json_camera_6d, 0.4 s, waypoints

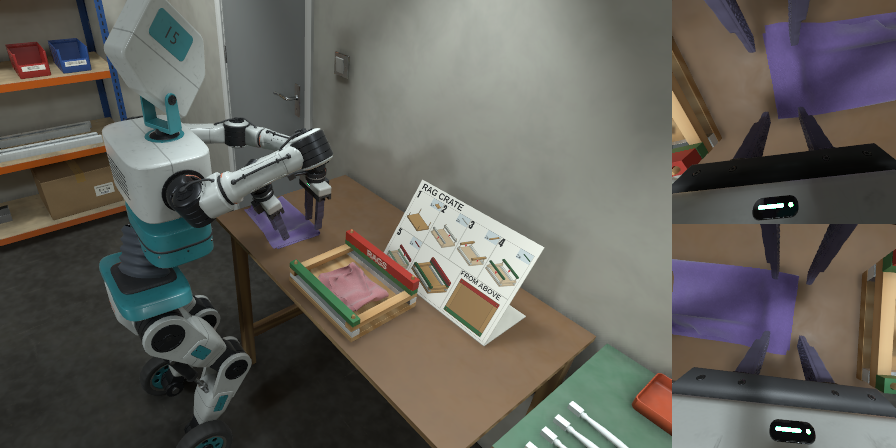R -181 22 1540, 23 67 71, 54 52 -66, 52. L -77 -11 1598, -6 81 58, -54 -52 67, 52. Base. Camera 941, 4 -83 -56
{"right": {"position": [-0.181, 0.022, 1.540], "rotation": [0.813, -0.531, 0.241, 0.537, 0.523, -0.662], "gripper": 0.052}, "left": {"position": [-0.077, -0.011, 1.598], "rotation": [-0.841, 0.269, -0.469, -0.537, -0.519, 0.665], "gripper": 0.052}, "base": [0.000, 0.000, 0.000]}

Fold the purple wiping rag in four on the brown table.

{"right": {"position": [-0.183, 0.049, 1.561], "rotation": [0.813, -0.531, 0.241, 0.537, 0.523, -0.662], "gripper": 0.052}, "left": {"position": [-0.090, 0.020, 1.612], "rotation": [-0.841, 0.269, -0.470, -0.537, -0.519, 0.665], "gripper": 0.052}, "base": [0.000, 0.000, 0.000]}
